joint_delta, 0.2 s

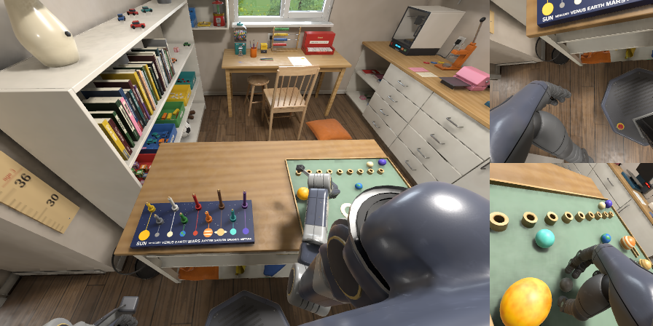R joints 20 6 24 89 -25 -66 40, 342 -525 27, 0 0 -100, 17 -99 0, 38, tips 15 21 124, 24 73 125, 7 73 126, -10 40 66, -21 39 60. L joints 10 -25 0 140 0 -110 0, 187 213 136, -52 -9 -85, -84 -14 53, 96, tips 15 12 123, 21 -106 124, 4 -106 125, -13 -107 122, -28 -104 102. Torso joints 649. Base. Head -26 48. Camera 102 -36 729, 60 -30 -74, -45 -90 0

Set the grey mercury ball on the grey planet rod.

R500497500491499514508501t500499500m500500500r500500500l500500500 B500500500 E500500
